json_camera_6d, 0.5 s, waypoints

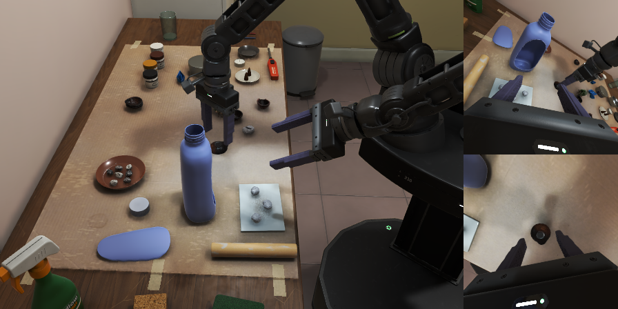R -37 -57 1181, 0 76 65, -71 -46 53, 68. L 100 -19 948, -77 25 59, 9 -87 49, 81. Camera 781, 0 -76 -65
{"right": {"position": [-0.037, -0.057, 1.181], "rotation": [-0.704, 0.461, -0.540, -0.710, -0.461, 0.532], "gripper": 0.068}, "left": {"position": [0.100, -0.019, 0.948], "rotation": [-0.629, -0.430, -0.647, 0.092, -0.868, 0.488], "gripper": 0.081}}

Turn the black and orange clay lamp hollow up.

{"right": {"position": [-0.038, -0.025, 1.208], "rotation": [-0.704, 0.463, -0.538, -0.710, -0.461, 0.533], "gripper": 0.068}, "left": {"position": [0.100, -0.019, 0.948], "rotation": [-0.629, -0.430, -0.647, 0.092, -0.868, 0.488], "gripper": 0.081}}
